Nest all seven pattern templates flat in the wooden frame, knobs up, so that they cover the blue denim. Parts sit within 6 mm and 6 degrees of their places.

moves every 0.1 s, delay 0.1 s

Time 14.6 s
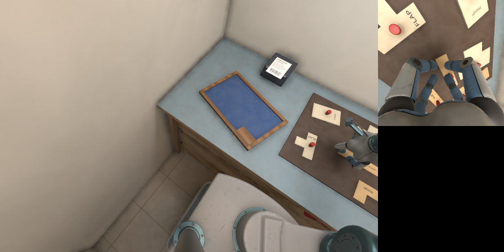C564 R650663302530594517592476469030t500476658i524500657m500524657r476500658e603548251

R517498494499503500500
R526497492500505500500
R530498491500506500500
R527500492500506500500
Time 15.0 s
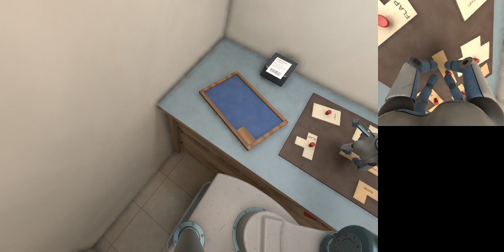C564 R658662299531594514590476465030t500476658i524500657m500524657r476500658e607550251

R522504493500505500500
R515505495500503499500
hold
hold
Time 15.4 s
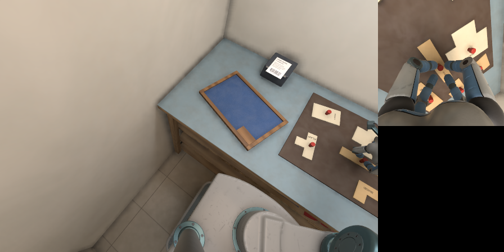C564 R666663296531594512588476460030t500476658i524500657m500524657r476500658e610551252

hold
R500500500
hold
R500503500
R501505500
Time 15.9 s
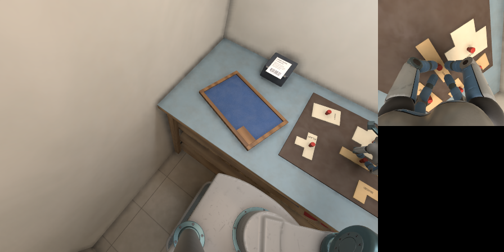C564 R666663296532594512588475460030t500476658i524500657m500524657r476500658e610551252

R501506500
R501506500
R501506500
R501506500
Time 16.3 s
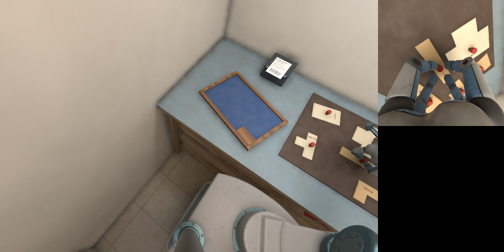C564 R667665296532594512588475460030t500476658i524500657m500524657r476500658e611552253

R501506499
R501506499
R501506500
R501506500
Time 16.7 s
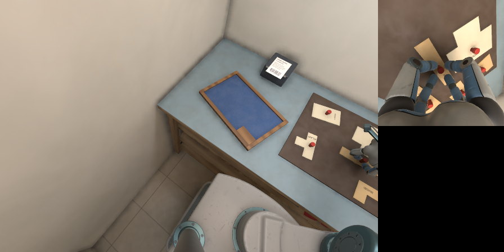C564 R667668296532594512588475459030t500476658i524500657m500524657r476500658e613553254

R501506500
R501506500
R501506500
R501506500
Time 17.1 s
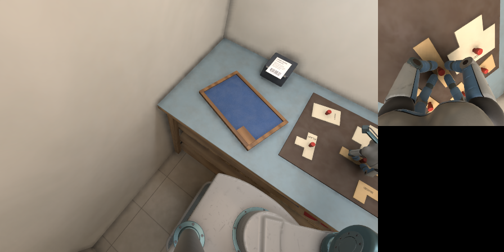C564 R668670296532594512588475459030t500476658i524500657m500524657r476500658e614554255

R500500500
Rt500497501
hold
hold
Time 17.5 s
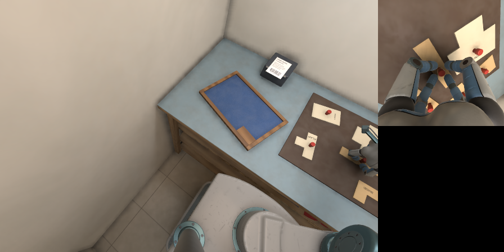C564 R668671296532594512588476459029t500476657i524500657m500524657r476500658e614554255

R500500500
hold
Rt500504500i495500500m500495500r505500500
Rt500505500
Rt500505500i495500500m500495500r505500500
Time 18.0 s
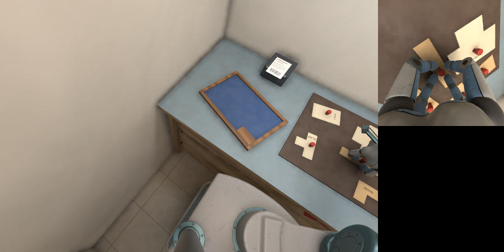C564 R668670296532594512588475459027t500477657i523500658m500523658r477500658e614554255

Rt500505500i495500500m500495500r505500500
Rt500505500i495500500m500495500r505500500
Rt500505500i495500500m500495500r505500500
Rt500501499i498500499m500498499r502500499
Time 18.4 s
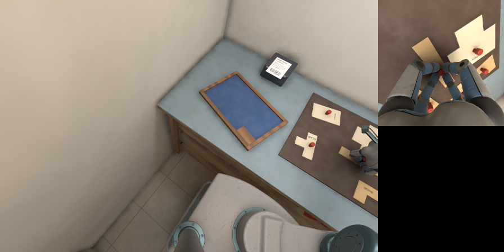C564 R668670296532594512588475459016t500483658i518500658m500518658r482500658e614554255

Rt500507495i488500493m500487493r513500493
Rt500515491i476500485m500476485r524500485
Rt500521487i469500478m500468478r532500478
R500497500t500519489i470500480m500469479r531500479
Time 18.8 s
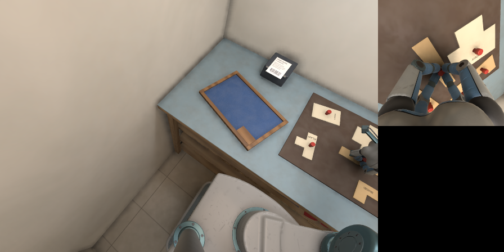C564 R668670296532594512588475459012t500485656i515500656m500516657r484500657e614554255

R500490500
R500484500m500470480
R499480499
R500482500
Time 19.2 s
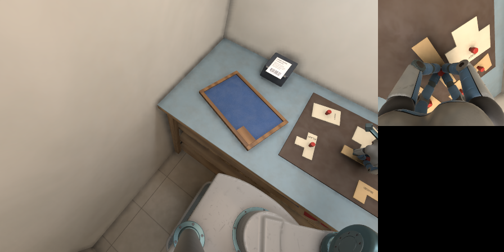C564 R668666296532594512588475459012t500485656i515500656m500516657r484500657e612553253

R500490500
hold
hold
R488494505500496500500
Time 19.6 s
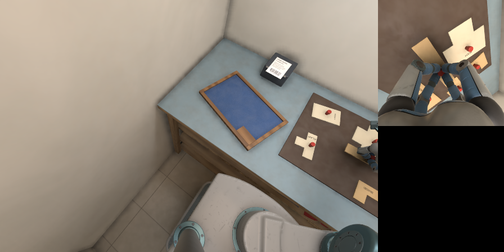C564 R668662296532594512588475460012t500485656i515500656m500516657r485500657e610551251

R475487511500491500500
R464486515500486501500
R458490517499483501500
R455493519499481501500
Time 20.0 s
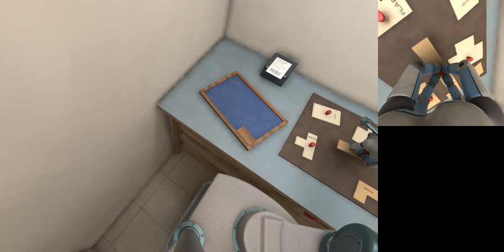C564 R657657301529594517593476473012t500485656i515500656m500516657r485500657e605548249

R453494521500481500500
R453495520500481501500
R454496520499481501500
R454497520499482501500
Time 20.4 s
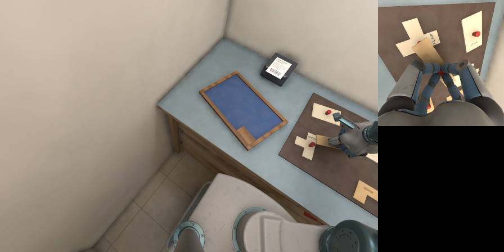C564 R637655310523594524597476500012t500485656i515500656m500516657r485500657e598545247

R453498520500481501500
R453498520500481501500
R454499520500481500500
R454501520499481500500
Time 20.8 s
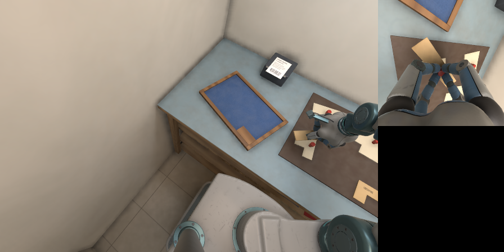C564 R617654318516594529593476527012t500485656i515500656m500516657r485500657e593543248

R454503520499481501500
R454504520499482501500
R454506520500482500500
R457508518500483500500e493506517
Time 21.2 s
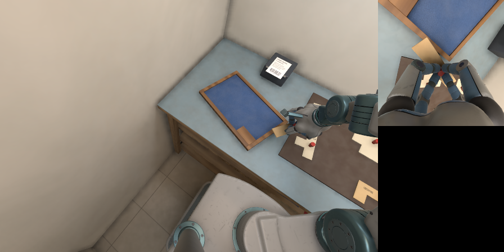C564 R597655327508595531583477551012t500485656i515500656m500516657r485500657e590543254

R463511516500484501500
R471514512500488501500
R478518510500491500500
R488519505500495500500
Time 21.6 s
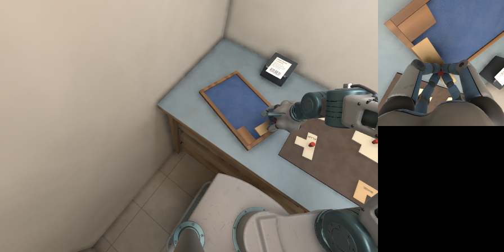C564 R582660333501595531571477567012t500485656i515500656m500516657r485500657e586546262

R497516501
R500510500
hold
hold
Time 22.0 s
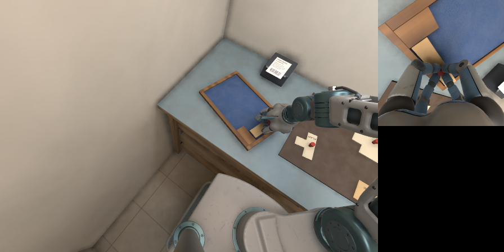C564 R580666334500595531569477569012t500485656i515500656m500516657r485500657e585548268

hold
R502503499
R504505498
R503504498
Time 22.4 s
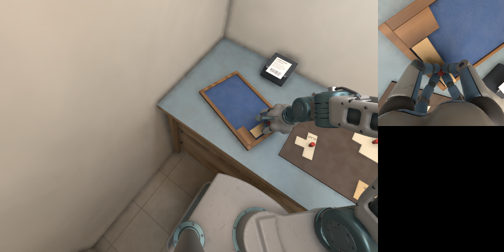C564 R581667334500595531569477569012t500485656i515500656m500516657r485500657e585548269

R502503499t500517490i471500481m499469479r531500478
R500503500
R500504500
R500504500
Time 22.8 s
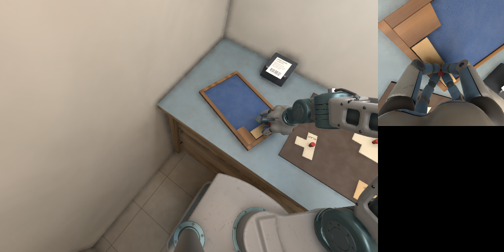C564 R581668334500595531569477569012t500485656i515500656m500515657r485500657e585549269

R500504499
R501502499
R502501498
hold
